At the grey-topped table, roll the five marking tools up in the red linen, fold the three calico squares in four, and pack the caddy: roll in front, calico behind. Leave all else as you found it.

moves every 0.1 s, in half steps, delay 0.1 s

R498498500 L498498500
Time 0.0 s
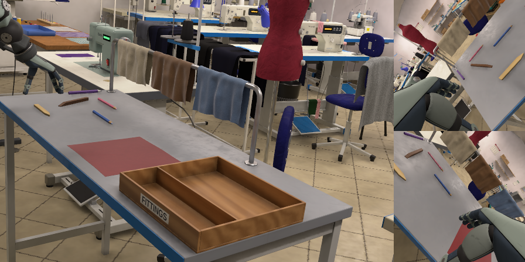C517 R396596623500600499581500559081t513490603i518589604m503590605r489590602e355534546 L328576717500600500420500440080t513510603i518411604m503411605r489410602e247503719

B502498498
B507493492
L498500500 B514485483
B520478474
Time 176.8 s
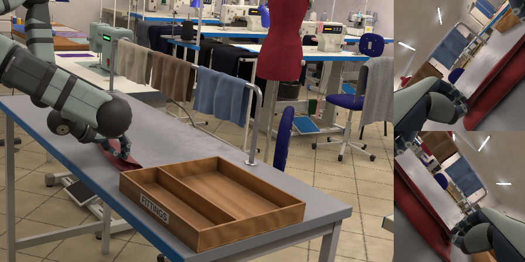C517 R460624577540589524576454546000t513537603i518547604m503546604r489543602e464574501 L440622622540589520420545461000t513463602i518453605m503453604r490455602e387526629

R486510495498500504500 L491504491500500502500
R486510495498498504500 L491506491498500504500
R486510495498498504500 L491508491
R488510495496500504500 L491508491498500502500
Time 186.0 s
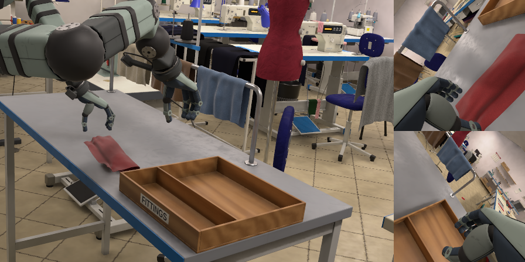C517 R499580530501600501571499570038t512514604i518565605m503565605r489566602e457534451 L440616616503600502411503455060t513497605i518424606m503424605r489424602e380518633

R496498498498502502500
hold
hold
hold
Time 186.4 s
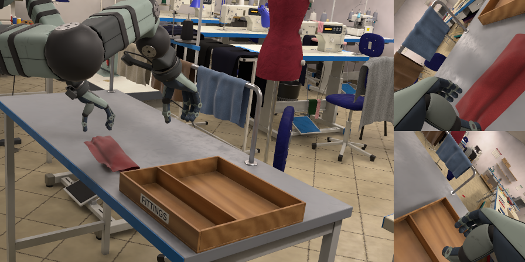C517 R499580529500600500572500570038t512514604i518565605m503565605r489566602e457534451 L440616616503600502411503455060t513497605i518424606m503424605r489424602e380518633

R496498500
Lt500502500i500498500m500498500r500498500
L503500492t500506500i500495500m500495500r500495500
L512500483498500500500t500502500i500499500m500498500r500498500
L523500474t500504500i500497500m500496500r500496500
L532500465498500502500
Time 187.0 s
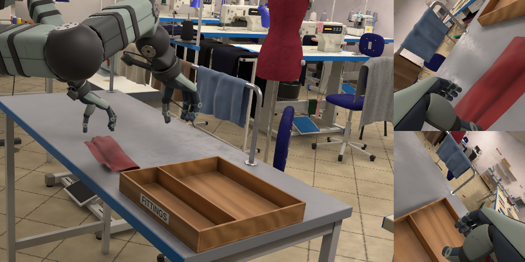C517 R499580529500600500572500570038t512514604i518565605m503565605r489566602e457534451 L443617612503600501411503455067t513501605i518421606m503421605r489420602e383519631

L536500461t500506500i500494500m500494500r500494500
L534502461498500502500t500502500i500498500m500498500r500498500
L532510465498500502500t500504500i500496500m500496500r500496500
L527518468t500503499i500497499m500497500r500497500
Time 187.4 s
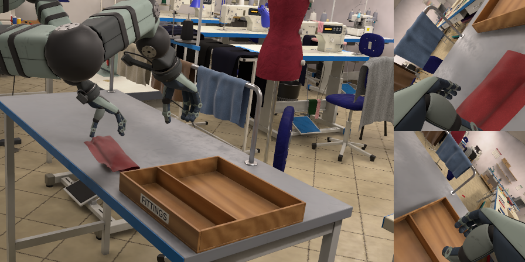C517 R499580529500600500572500570038t512514604i518565605m503565605r489566602e457534451 L451618604501600500411501455076t513505605i518417606m503416605r489416603e390521623

L518528480
L505534492500500500500
L498534498t500501500
L498528500500500500500e506526501
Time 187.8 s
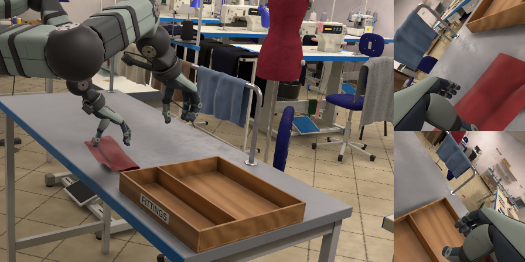C517 R499580529500600500572500570038t512514604i518565605m503565605r489566602e457534451 L453625601500600500411500455080t512508604i518413605m503414605r489413603e394527620

L498520502e504526504
L498514502e502516502
hold
hold
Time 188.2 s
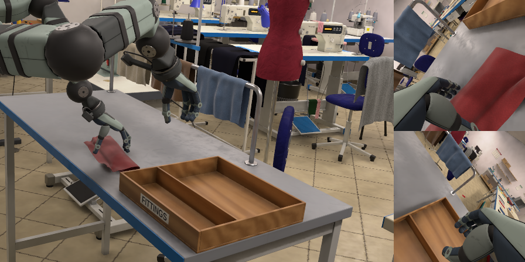C517 R499580529500600500572500570038t512514604i518565605m503565605r489566602e457534451 L453628602500600500411500455080t512508604i518413605m503414605r489413603e395530621

L496498500
hold
hold
L498500500
L498502500t500499501i499502501m500501500
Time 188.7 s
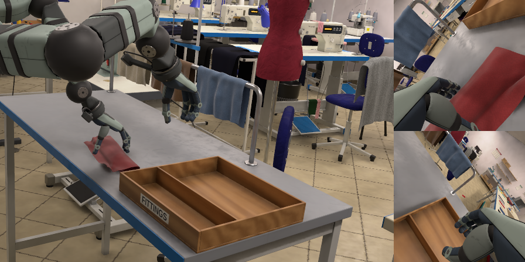C517 R499580529500600500572500570038t512514604i518565605m503565605r489566602e457534451 L453628602500600500411500455080t512508604i518413605m503414605r489413603e395530621

L498502500t500496501i499504501r500501500
L498502500t500499501i500502501r500500499
Lr500501500
hold
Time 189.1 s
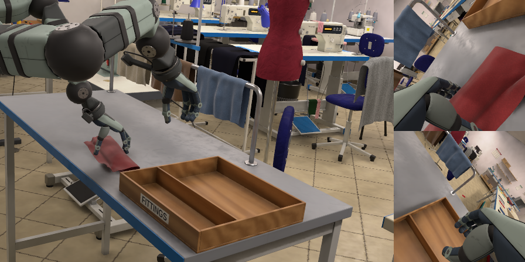C517 R499580529500600500572500570038t512514604i518565605m503565605r489566602e457534451 L453629602500600500411500455079t513506604i518416606m503414605r489414602e395531620

Lt500499500i500499500m500501500r500502500
Lt500498500i500501500m501500500r500503500
Lt500495501m500501500
L498498502t500499500i500498499r500501500
Lt500499500i500499499m500503500
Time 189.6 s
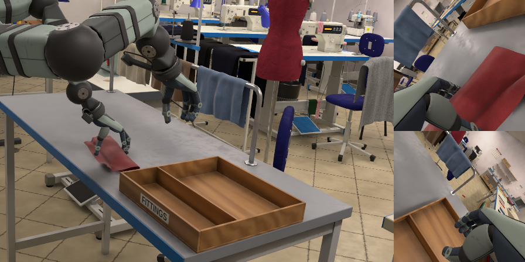C517 R499580529500600500572500570038t512514604i518565605m503565605r489566602e457534451 L453629602500600500411500455074t513504605i518419607m503415605r489417602e395531620

Lt500498500i500496499m500501500r500502500
Lt500501500i500495499r500501500
Lt500501500i500498499m500501500
Lt500498500i500498499r500502500
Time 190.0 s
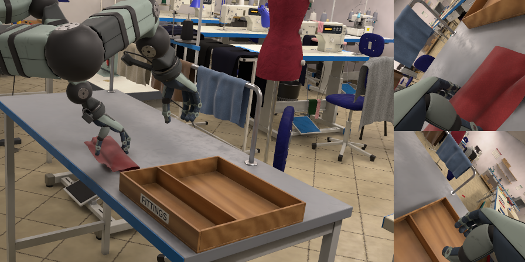C517 R499580529500600500572500570038t512514604i518565605m503565605r489566602e457534451 L454629602500600500411500455075t513504605i518416606m503417605r489418602e395530620

Lt500500499i500497499m500501500r500501500
Lt500498500i500499499m500503500r500502500
Li500499499
Lt500499500i500500499
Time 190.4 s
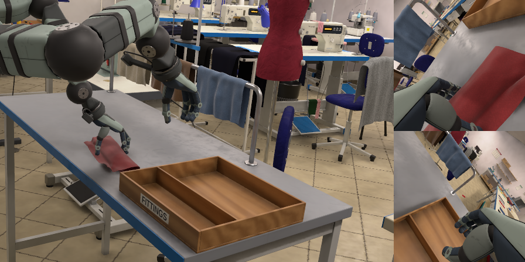C517 R499580529500600500572500570038t512514604i518565605m503565605r489566602e457534451 L454629602500600500411500455070t513502605i518419607m503419605r489419602e395530620

Li500498499
hold
Li500495498
Lt500495501m500502500r500502500
Lt500499500i500493498m500500499r500499500
Lt500501500i500497499m500499500r500499500
Li500498499m500499500r500499500
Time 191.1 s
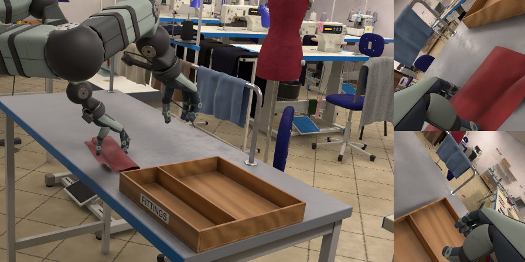C517 R499580529500600500572500570038t512514604i518565605m503565605r489566602e457534451 L454629602500600500411500455068t513500605i517418606m503420605r489420602e395530620

Lt500500499i500501499m500501501r500501500
Lt500498500i500503499m500503500r500503500
L500500502t500497501i500494499m500501500r500502500
Lt500499500i500492498
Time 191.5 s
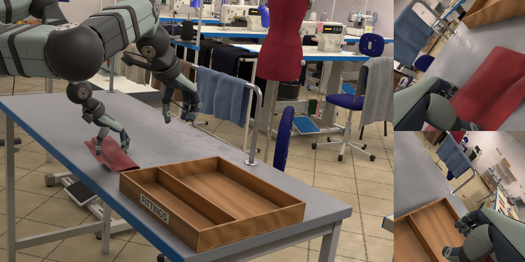C517 R499580529500600500572500570038t512514604i518565605m503565605r489566602e457534451 L454629602500600500411500455065t513499605i517421607m503422605r489422602e395531620

L498498500t500499500i500496499m500501500r500501500
Li500503499
Li500505500
hold
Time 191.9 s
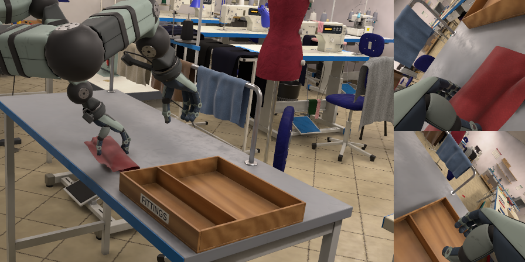C517 R499580529500600500572500570038t512514604i518565605m503565605r489566602e457534451 L454629602500600500411500455064t513498605i517420606m503423605r490422602e395531620

Lt500499500i500504500m500502500r500501500
Lt500498500i500504500m500503500r500503500
Li500504500
Li501500500m500501500r500503500
Lt500494500i500502500m500502500r500504500
Lt500499500i500502500m500501500r500499500
Lt500497500i500502500r500502500
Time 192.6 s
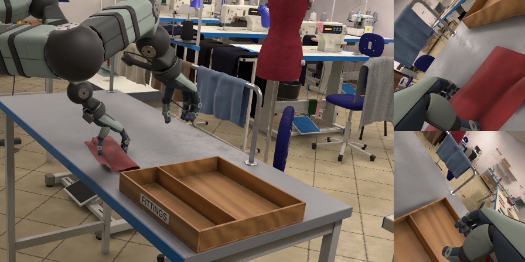C517 R499580529500600500572500570038t512514604i518565605m503565605r489566602e457534451 L454629602500600500411500455056t513494605i517425605m503426605r490426602e395530620

L498500502t500501500i501500500m500501500r500501500
Lt500499500i500503500m500502500
Lt500497500i500502500m500501500r500504500
L498498500t500492500i500504500m500502500
Lt500488499i500506500m500504499r500504500
Lt500489499i500506500m500505500r500503500
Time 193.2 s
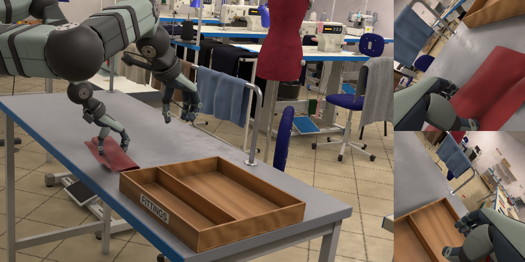C517 R499580529500600500572500570038t512514604i518565605m503565605r489566602e457534451 L454629602500600500411500455049t513490605i518428605m503428605r490430602e395531620

Lt500490499i500507500m500506500r500505500
Lm500505500r500506500
L498500502t500491498i500507499m500506499r500502500
Lt500490498i500507499r500502500
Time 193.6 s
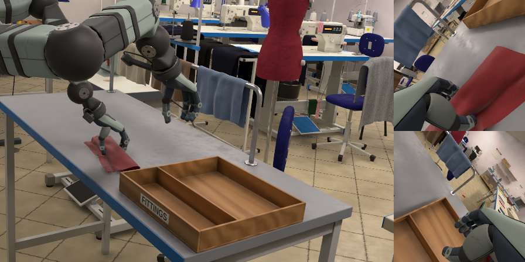C517 R499580529500600500572500570038t512514604i518565605m503565605r489566602e457534451 L454629602500600500411500455041t513486604i518432606m503432605r490434602e395531620

Lt501489498i500507499m500505499r500502500
hold
hold
hold
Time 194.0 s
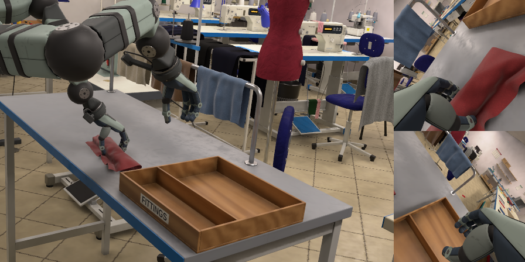C517 R499580529500600500572500570038t512514604i518565605m503565605r489566602e457534451 L454629602500600500411500455040t513486604i518433605m503434605r490435602e395531620

Lr500502500
hold
hold
hold
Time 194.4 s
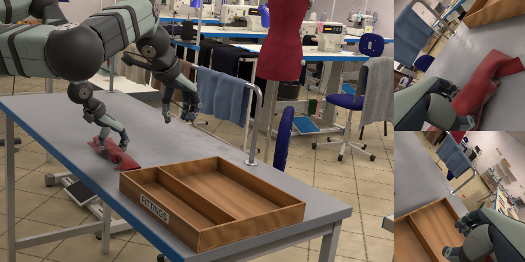C517 R499580529500600500572500570038t512514604i518565605m503565605r489566602e457534451 L454629602500600500411500455040t513486604i518434605m503434605r490435602e395531620

hold
hold
hold
hold
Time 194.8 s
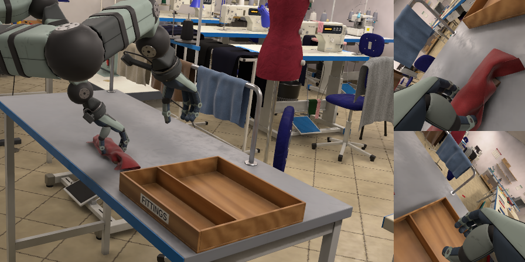C517 R499580529500600500572500570038t512514604i518565605m503565605r489566602e457534451 L454629602500600500411500455040t514486604i518434605m503434605r490435602e395531620

Lr500502499
hold
hold
hold
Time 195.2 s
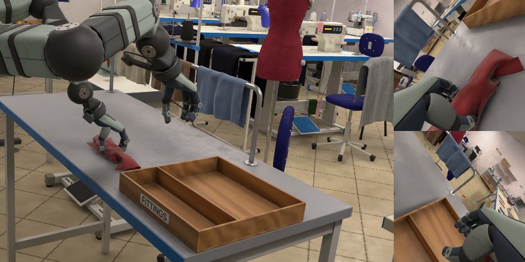C517 R499580529500600500572500570038t512514604i518565605m503565605r489566602e457534451 L454629602500600500411500455040t514486604i518434605m503434605r490436602e395531620

Lr500501500
hold
hold
hold
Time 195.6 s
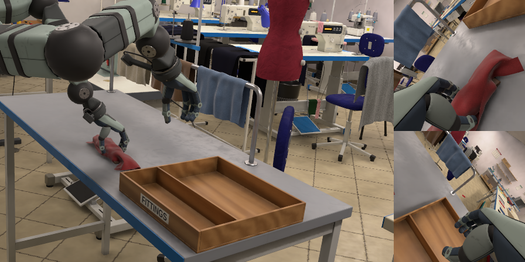C517 R499580529500600500572500570038t512514604i518565605m503565605r489566602e457534451 L454629602500600500411500455040t514486604i518434605m503434605r490436602e395531620

hold
hold
hold
hold
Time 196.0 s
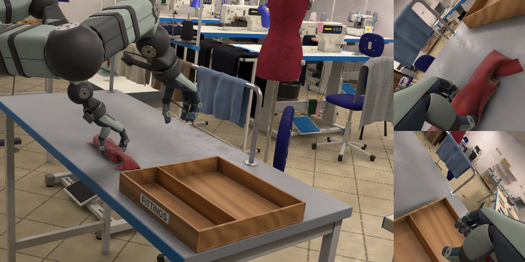C517 R499580529500600500572500570038t512514604i518565605m503565605r489566602e457534451 L454629602500600500411500455040t514486604i518434605m503434605r490436602e395531620

hold
hold
hold
hold
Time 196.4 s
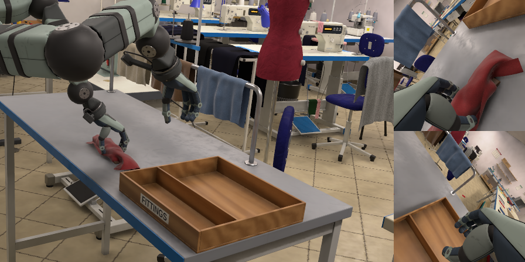C517 R499580529500600500572500570038t512514604i518565605m503565605r489566602e457534451 L454629602500600500411500455040t514486604i518434605m503434605r490436602e395531620

hold
hold
hold
hold
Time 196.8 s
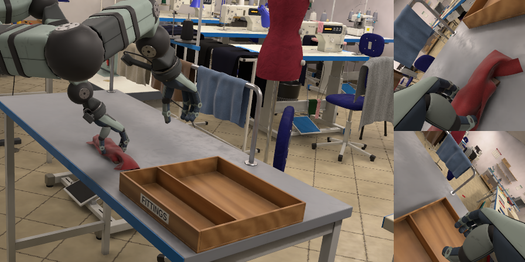C517 R499580529500600500572500570038t512514604i518565605m503565605r489566602e457534451 L454629602500600500411500455040t514486604i518434605m503434605r490436602e395531620

hold
hold
hold
hold
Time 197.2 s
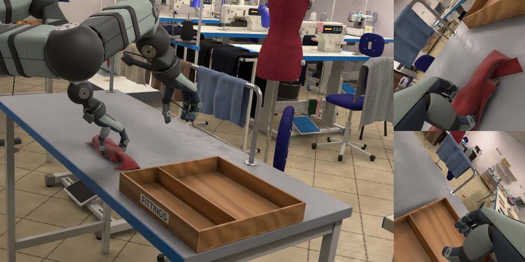C517 R499580529500600500572500570038t512514604i518565605m503565605r489566602e457534451 L454629602500600500411500455040t514486604i518434605m503434605r490436602e395531620

hold
hold
hold
hold
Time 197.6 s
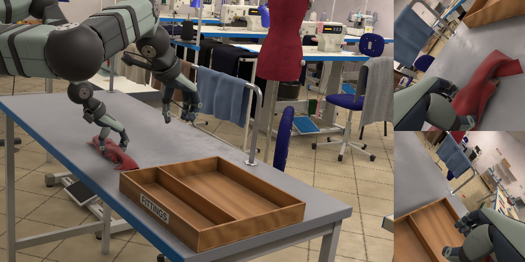C517 R499580529500600500572500570038t512514604i518565605m503565605r489566602e457534451 L454629602500600500411500455040t514486604i518434605m503434605r490436602e395531620

hold
hold
hold
hold
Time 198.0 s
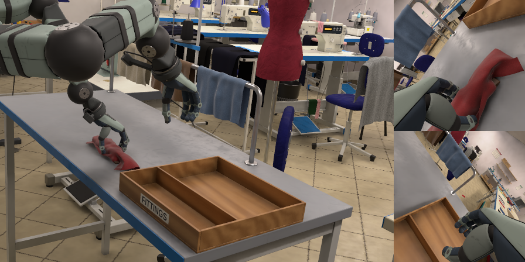C517 R499580529500600500572500570038t512514604i518565605m503565605r489566602e457534451 L454629602500600500411500455040t514486604i518434605m503434605r490436602e395531620

hold
hold
hold
hold
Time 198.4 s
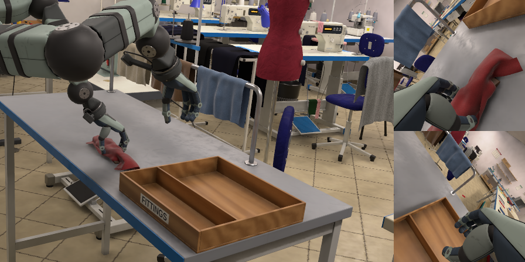C517 R499580529500600500572500570038t512514604i518565605m503565605r489566602e457534451 L454629602500600500411500455040t514486604i518434605m503434605r490436602e395531620

hold
hold
hold
hold
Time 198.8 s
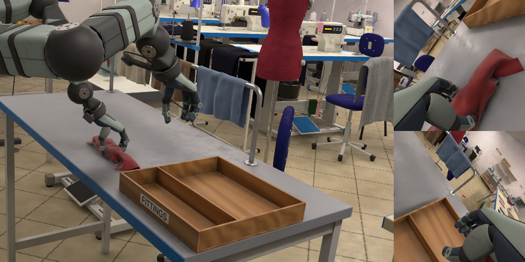C517 R499580529500600500572500570038t512514604i518565605m503565605r489566602e457534451 L454629602500600500411500455040t514486604i518434605m503434605r490436602e395531620

hold
hold
hold
hold
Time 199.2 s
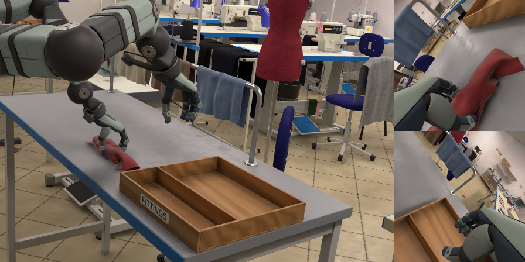C517 R499580529500600500572500570038t512514604i518565605m503565605r489566602e457534451 L454629602500600500411500455040t514486604i518434605m503434605r490436602e395531620

hold
hold
hold
hold
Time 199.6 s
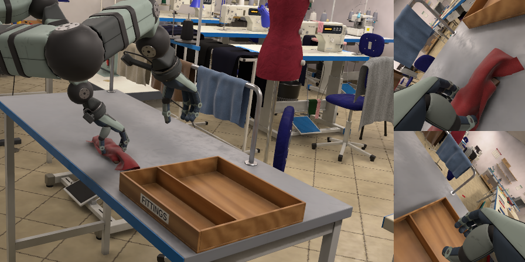C517 R499580529500600500572500570038t512514604i518565605m503565605r489566602e457534451 L454629602500600500411500455040t514486604i518434605m503434605r490436602e395531620

hold
hold
hold
hold
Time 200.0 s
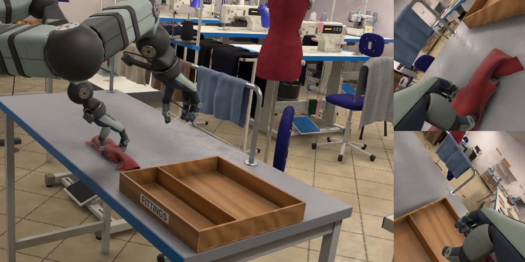C517 R499580529500600500572500570038t512514604i518565605m503565605r489566602e457534451 L454629602500600500411500455040t514486604i518434605m503434605r490436602e395531620

hold
hold
hold
hold
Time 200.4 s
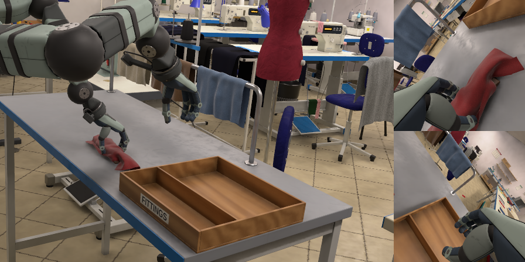C517 R499580529500600500572500570038t512514604i518565605m503565605r489566602e457534451 L454629602500600500411500455040t514486604i518434605m503434605r490436602e395531620

hold
hold
hold
L496496502
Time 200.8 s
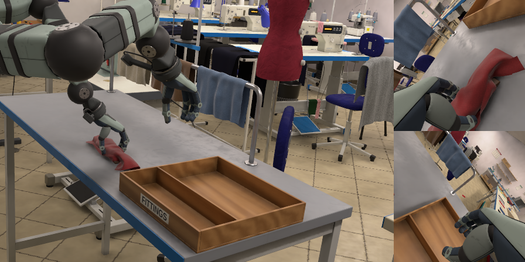C517 R499580529500600500572500570038t512514604i518565605m503565605r489566602e457534451 L454629602500600500411500455040t514486604i518434605m503434605r490436602e395531620

L496490502
L498484502
L500480500r500501500
L500480500503498494500m500505499r500501500
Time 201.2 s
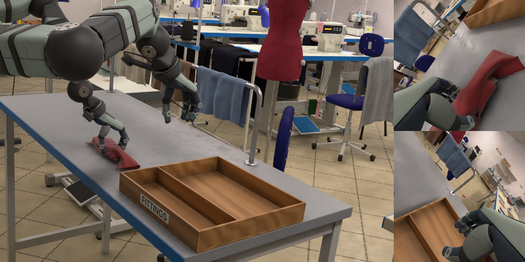C517 R499580529500600500572500570038t512514604i518565605m503565605r489566602e457534451 L454627602500600500411500455040t514486604i518434605m503434605r490436602e394529621

L498484500507498489500
L496490500510498485500r500501500
L498492502510496483500t500488498i500506499
L498492500510496481500t500491499i500506500m500504500r500501500
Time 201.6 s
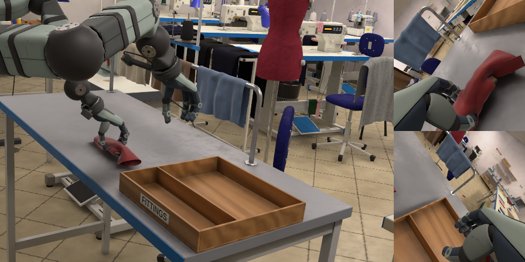C517 R499580529500600500572500570038t512514604i518565605m503565605r489566602e457534451 L454624603509599505412510454028t514479603i518438605m503438604r490437602e395528619

L498492500510498481500t500495499m500503500
L496492500510498481500t499508502i500499501m500500501
L498492502510496483500
L498494502507496487500
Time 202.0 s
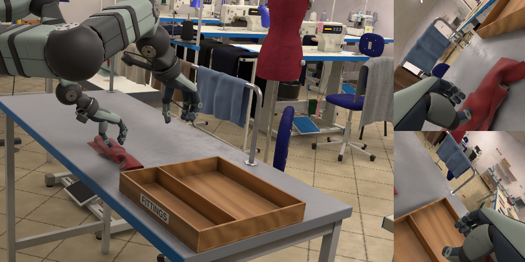C517 R499580529500600500572500570038t512514604i518565605m503565605r489566602e457534451 L455622603523597513415526453024t513477603i518440605m503440605r490438602e397530617

L498496500505498492500
hold
hold
hold
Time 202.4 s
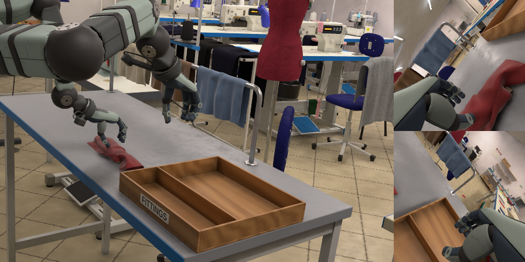C517 R499580529500600500572500570038t512514604i518565605m503565605r489566602e457534451 L455622603527595516417531453031t513483605i518439605m503439605r490438602e398531616

hold
hold
hold
hold
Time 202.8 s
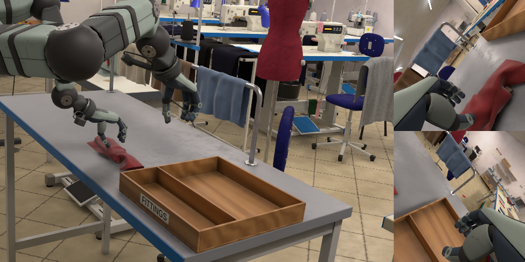C517 R499580529500600500572500570038t512514604i518565605m503565605r489566602e457534451 L455622603527595516417531453031t513483605i518439605m503439605r490438602e398531616

hold
hold
hold
hold
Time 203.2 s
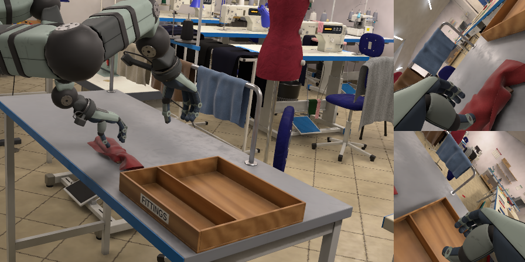C517 R499580529500600500572500570038t512514604i518565605m503565605r489566602e457534451 L455622603527595516417531453031t513483605i518439605m503439605r490438602e398531616

hold
hold
hold
hold
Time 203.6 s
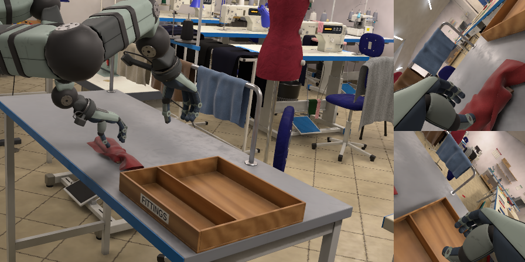C517 R499580529500600500572500570038t512514604i518565605m503565605r489566602e457534451 L455622603527595516417531453031t513483605i518439605m503439605r490438602e398531616

hold
hold
hold
hold
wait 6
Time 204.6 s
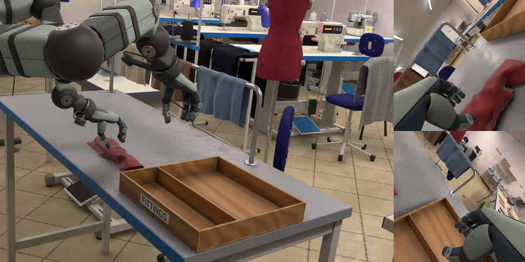C517 R499580529500600500572500570038t512514604i518565605m503565605r489566602e457534451 L455622603527595516417531453031t513483605i518439605m503439605r490438602e398531616

R491504507500502500500t500498500i500502500m500502500r500502500 L496496500
R485512515500504500500t500499500i500501500m500501500r500501500
R480520522500504500500 L498494502
R473528530500506500500t500502500i500498500m500498500r500498500 L498492504498500502500
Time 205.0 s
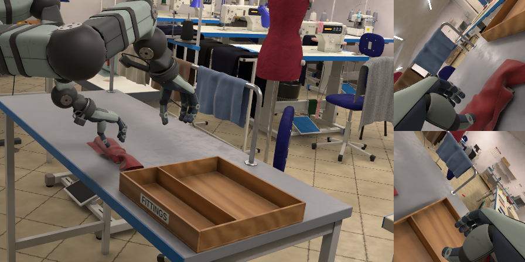C517 R496583532499600500573500568040t512513604i518566605m503566605r489567602e458534452 L455621603527595516417531453031t513483605i518439605m503439605r490438602e398530616

R466536537500508498500t501503500m500499500r500497500 L496488504
R462542544500510498500t501508499i500496499m500498499r500496500 L495486506
R459544546500512500500t500502500i500498500m500497500r500498500 L495486508498502502500
R459546546498512500500t500502500m500499500r500497500 L493486513498502504500
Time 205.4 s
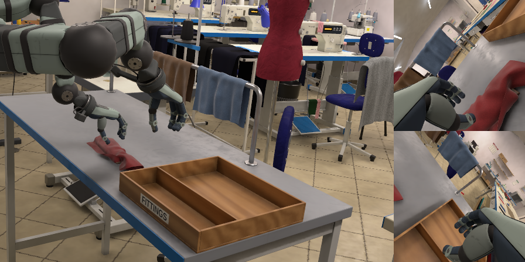C517 R489592541500600500578500562032t513518604i518563605m503564605r489563602e463533460 L455619604525596514417529453031t513483605i518439605m503439605r490438602e396527618

R461544546498510500500t500505499i500496500m500498500 L489488527497502508500
R459544548500508500500t500501500i500498500m500498500r500497500 L484492539495502510500
R459542548500508500500i500499500m500499500e525510573 L481496546493504513500
R459542550500508498500t500503500i500498500m500498500 L479498548490504515500
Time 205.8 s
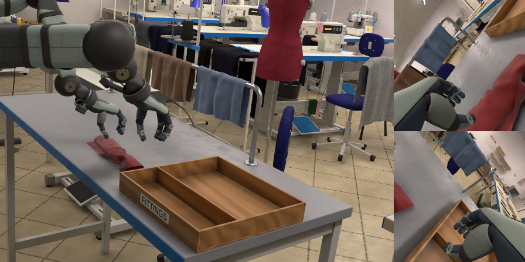C517 R481602551500600500582501557029t513520604i518560605m503562605r489561602e468534474 L452618612518598510414521454031t513483605i518439605m503439605r490438602e390522624

R459542550500508498500t500499500i500499500m500498500e518500588 L484498545493504513500
R459542550500508500500t500502500i500498500m500499500e511492592 L486500539493502511500
R459542550500508500500t500498500i500500501e505490597 L487502535495502510500
R459542548500508500500t500501500i500499500e498496598 L485502535495502508500
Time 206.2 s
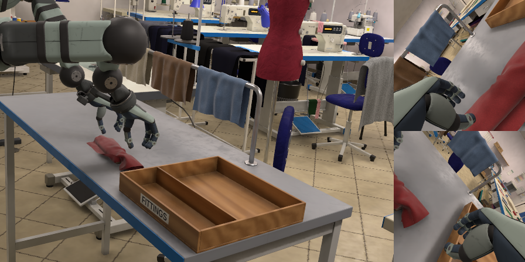C517 R472611562500600500585500552027t513521604i517559605m503560605r489560602e471533494 L449618620509599505411511455031t513483605i518439605m503439605r490438602e383520630

R464536543500506500500t500506499i500496499m500498500e493500588 L487500531495502508500
R466532537500506500500t500499501i500500499e488496581 L487500527495502508500
R475526530i500501500m500499500 L490500521497502506500
R480522524500504498500r500499500 L492500517498500504500
